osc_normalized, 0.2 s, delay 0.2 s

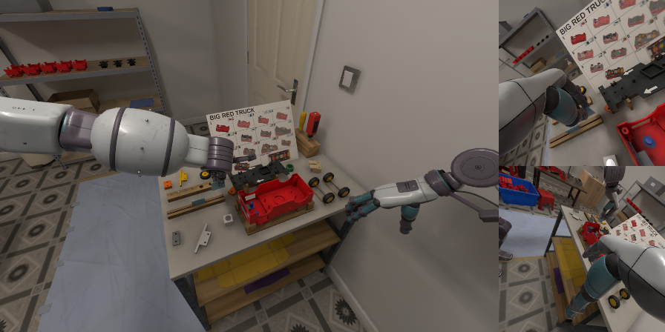R 533 -360 161, 0 0 -100, 29 96 0, 119, tips 21 -14 152, 30 130 154, 6 130 154. L 723 127 132, 6 2 -100, -91 -42 -6, 0, tips 22 -48 153, 34 -66 154, 9 -66 155. Base. Camera 194 3 664, 76 2 -66, 2 -100 0

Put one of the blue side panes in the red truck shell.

[0.000, 0.000, 0.000, 0.000, 0.000, 0.000, -1.00, 0.000, 0.000, 0.000, 0.000, 0.000, 0.000, 0.000, 0.000, 0.000, -0.034, -0.272, 0.087, -0.013, -0.012, -0.007, 1.00, 0.000, 0.000, 0.000, 0.000, 0.000, 0.000, 0.000, 0.000, 0.000, 0.000, 0.000, 0.000]
